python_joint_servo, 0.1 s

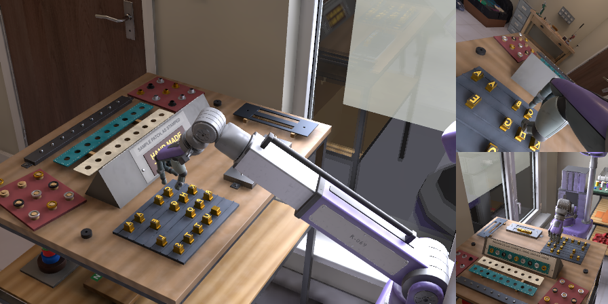R joints -16 121 168 -10 -86 14, 692 171 74, 0 0 -100, 100 0 0, 11, tips 15 26 122, 15 68 123, 6 36 87, -8 31 78, -18 32 71. Torso joints 289. Base. Camera -86 1203 1021, 42 -72 -55, -86 -51 1
arm.servo_j([-0.286, 2.117, 0.168, -0.175, -1.496, 0.247])
arm.gripper.move(0.011)
arm.move_thumb(0.015, 0.026, 0.122)
arm.move_index(0.015, 0.068, 0.123)
arm.move_middle(0.006, 0.036, 0.087)
arm.move_ring(-0.008, 0.031, 0.078)
arm.move_little(-0.018, 0.032, 0.071)
torso.move(0.289)
base.move(0.000, 0.000, 0.000)

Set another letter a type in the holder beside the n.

arm.servo_j([-0.366, 2.094, 0.191, -0.217, -1.483, 0.320])
arm.move_ring(-0.008, 0.031, 0.077)
arm.move_little(-0.018, 0.033, 0.071)
